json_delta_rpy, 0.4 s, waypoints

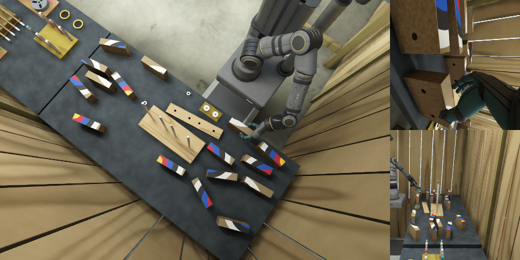R 320 184 100, 2 -64 -77, 100 3 0, 51, tips 13 8 105, 18 72 106, 3 70 105. Base. Camera 658 127 1296, -15 -11 -98, -61 79 0

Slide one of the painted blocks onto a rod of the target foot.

{"arm": {"position": {"x": -0.1, "y": 0.4, "z": -18.6}, "grip": 0.46, "thumb": {"thumb_x": 0.0, "thumb_y": 6.7, "thumb_z": 0.0}, "index": {"index_x": 0.0, "index_y": -7.7, "index_z": 0.0}, "middle": {"middle_x": 0.0, "middle_y": -7.9, "middle_z": 0.0}}}
